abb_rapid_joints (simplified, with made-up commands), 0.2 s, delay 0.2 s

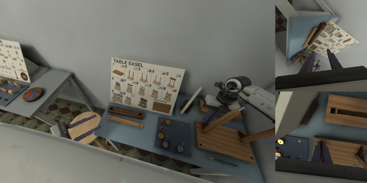R joints 56 45 -70 80 -106 91 33, 453 -298 786, -20 0 -98, -1 -100 0, 7. L joints 29 85 -114 114 -117 -59 125, 280 268 843, 76 -61 -22, 62 59 52, 48. Torso joints 391. Base. Head 14 53. Camera 142 18 1352, 59 15 -80, 25 -97 0
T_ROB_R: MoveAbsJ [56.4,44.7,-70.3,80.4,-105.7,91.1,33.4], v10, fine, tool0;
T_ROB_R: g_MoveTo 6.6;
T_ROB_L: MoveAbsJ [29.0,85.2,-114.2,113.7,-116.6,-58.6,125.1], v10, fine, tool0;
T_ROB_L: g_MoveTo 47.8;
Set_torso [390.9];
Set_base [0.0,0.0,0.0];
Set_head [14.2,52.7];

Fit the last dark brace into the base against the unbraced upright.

T_ROB_R: MoveAbsJ [55.3,43.7,-70.8,78.4,-106.4,89.3,32.5], v80, fine, tool0;
T_ROB_R: g_MoveTo 0.0;
Set_base [-0.1,0.0,0.0];
